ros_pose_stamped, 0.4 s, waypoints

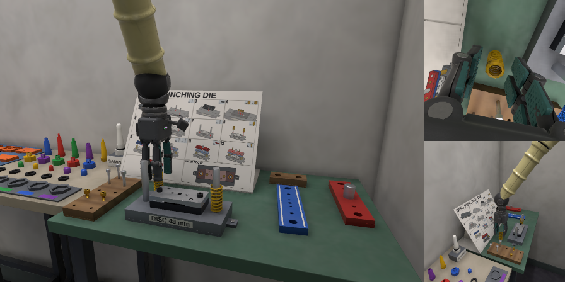R 672 -227 865, 0 0 -100, -98 21 0, 45. Base. Camera 21 -428 1114, 97 8 -24, 8 -100 0
pose: {position: {x: 0.6719, y: -0.2272, z: 0.8652}, orientation: {x: 0.628, y: -0.778, z: 0.001, w: 0.001}}
gripper: {position: 0.0448}
base: {forward: 0.0000, left: 0.0000, turn_left: 0.000}

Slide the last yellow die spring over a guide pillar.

pose: {position: {x: 0.6720, y: -0.2270, z: 0.8539}, orientation: {x: 0.628, y: -0.778, z: 0.001, w: 0.000}}
base: {forward: -0.0001, left: 0.0000, turn_left: 0.000}
